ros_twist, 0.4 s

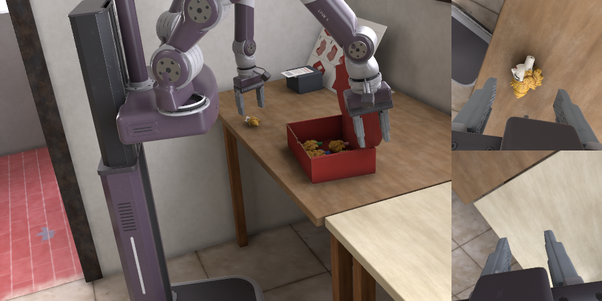R 486 -341 221, 13 -1 -99, 99 -7 13, 45. L 272 342 69, 2 2 -100, 87 49 2, 76. Base. Camera 122 -1425 754, 2 90 -43, 99 -8 -11

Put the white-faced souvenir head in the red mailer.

right_twist: {linear: {x: 0.000, y: 0.000, z: 0.000}, angular: {x: 0.00, y: 0.00, z: 0.00}}
right_gripper: {position: 0.045}
left_twist: {linear: {x: 0.001, y: 0.004, z: -0.096}, angular: {x: 0.00, y: 0.00, z: 0.00}}
left_gripper: {position: 0.076}
cmd_vel: {linear: {x: 0.000, y: 0.000}, angular: {z: 0.000}}
